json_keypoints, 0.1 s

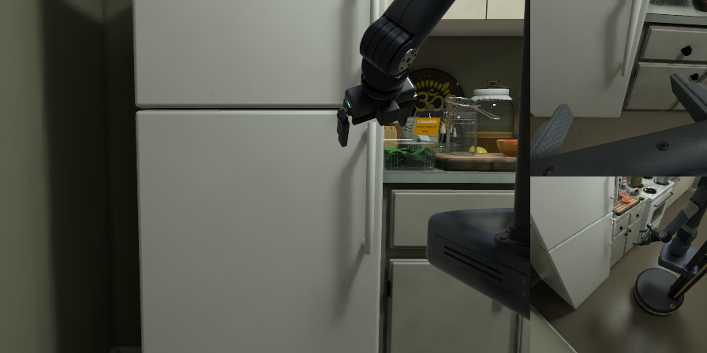R 376 172 974, 80 -21 -57, -3 -95 31, 110. Camera -540 535 990, 98 -17 -11, -17 -99 0
{"arm": {"points": [281.0, 197.2, 1042.3, 378.2, 233.7, 953.8, 374.6, 110.2, 994.4]}}

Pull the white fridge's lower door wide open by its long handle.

{"arm": {"points": [280.9, 197.1, 1042.0, 378.1, 233.5, 953.4, 374.5, 110.1, 994.1]}}
